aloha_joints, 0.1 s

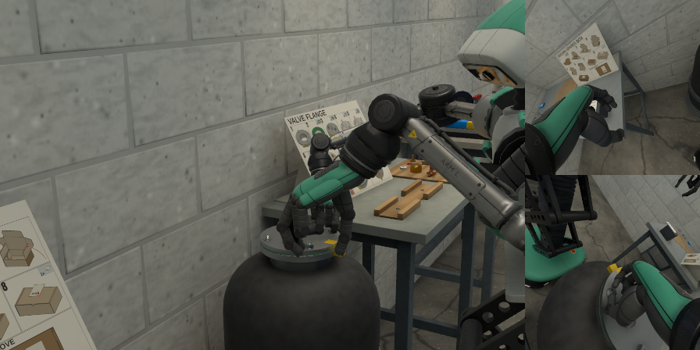R joints 102 53 -110 86 -47 71 89, 471 -201 28, -1 -1 -100, -37 93 -1, 5, tips 17 33 106, 18 61 107, 7 45 62, -10 43 56, -22 41 51. L joints 136 114 -96 137 82 -91 31, 339 399 231, -1 -1 -100, -99 -17 1, 44, tips 15 -17 125, 24 -76 125, 6 -77 125, -10 -40 66, -22 -39 60. Torso joints 248. Base. Camera 113 1223 567, 34 -90 -26, -94 -35 -3
[2.380, 1.983, -1.675, 2.388, 1.429, -1.587, 0.548, 0.46, 0.015, -0.017, 0.125, 0.024, -0.076, 0.125, 0.006, -0.077, 0.125, -0.010, -0.040, 0.066, -0.022, -0.039, 0.060, 1.776, 0.917, -1.928, 1.509, -0.828, 1.239, 1.559, 0.05, 0.017, 0.033, 0.106, 0.018, 0.061, 0.107, 0.007, 0.045, 0.062, -0.010, 0.043, 0.056, -0.022, 0.041, 0.051, 0.248, 0.000, 0.000, 0.000]

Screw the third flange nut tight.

[2.380, 1.983, -1.674, 2.389, 1.429, -1.588, 0.548, 0.46, 0.015, -0.017, 0.125, 0.024, -0.076, 0.125, 0.006, -0.077, 0.125, -0.010, -0.040, 0.067, -0.021, -0.040, 0.059, 1.834, 1.093, -1.987, 1.740, -0.951, 0.906, 2.025, 0.00, 0.019, 0.041, 0.102, 0.019, 0.056, 0.105, 0.007, 0.045, 0.062, -0.011, 0.043, 0.056, -0.021, 0.041, 0.051, 0.248, 0.000, 0.000, 0.000]
